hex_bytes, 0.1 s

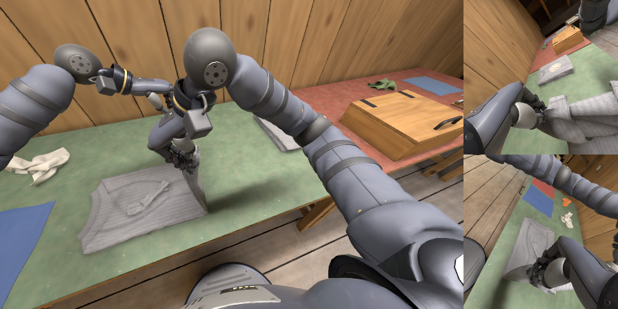R -113 276 221, 9 100 3, -99 10 -8, 0, tips 14 35 124, 21 48 125, 2 48 125, -13 46 122, -28 49 109. L -176 276 416, 24 97 8, -76 24 -60, 1, tips 14 -38 125, 20 -54 127, 3 -53 126, -13 -48 122, -28 -49 109. Base. Head -12 48. Camera 1336, 0 74 67, 100 0 0

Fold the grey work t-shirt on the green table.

8138487CF80A8057FEFFF8008008008008008008008008008008008008008008007EB83C7C58098077FDFFF800800800800800800800800800800800800800800800800800800800800
